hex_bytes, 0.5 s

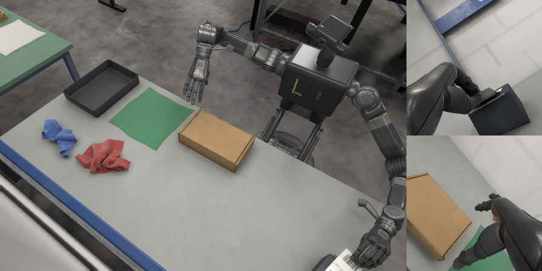R 18 811 833, -1 100 -8, -25 -8 -96, 96, tips 20 -13 123, 22 109 123, 4 154 102, -17 145 97, -38 123 85. L 526 940 204, -66 50 -57, 38 87 33, 0, tips 15 -40 124, 20 -51 126, 4 -52 125, -13 -48 121, -28 -49 110. Base. Camera 1883, 2 80 59, 100 -3 0

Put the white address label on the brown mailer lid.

8008048028008008000008008008008008008008008008008008008008008008008037BA74A800800800FFF800800800800800800800800800800800800800800800800800800
